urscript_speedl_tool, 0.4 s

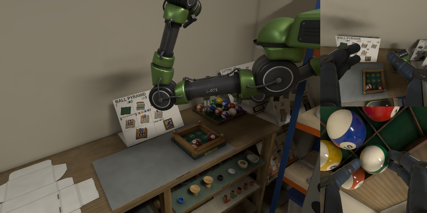R 290 689 1367, 0 100 0, -8 0 -100, 47, tips 0 -31 145, 12 32 147, -12 33 147. L 73 70 920, -27 53 81, 92 -11 38, 47, tips 0 33 145, 12 -32 147, -12 -32 146. Base. Camera 741, -3 43 90, 100 8 0

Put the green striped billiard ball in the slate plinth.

speedl(in_tool([0.001, 0.003, -0.122, 0.00, 0.00, 0.00]), a=5) # right
rq_move(192) # right
set_thumb([0.000, 0.007, -0.002]) # right
set_index([0.000, -0.011, -0.003]) # right
set_middle([0.000, -0.011, -0.003]) # right
speedl(in_tool([0.000, 0.000, 0.000, 0.00, 0.00, 0.00]), a=5) # left
rq_move(159) # left
set_thumb([0.000, 0.000, 0.000]) # left
set_index([0.000, 0.000, 0.000]) # left
set_middle([0.000, 0.000, 0.000]) # left
set_base([0.000, 0.000, 0.000])
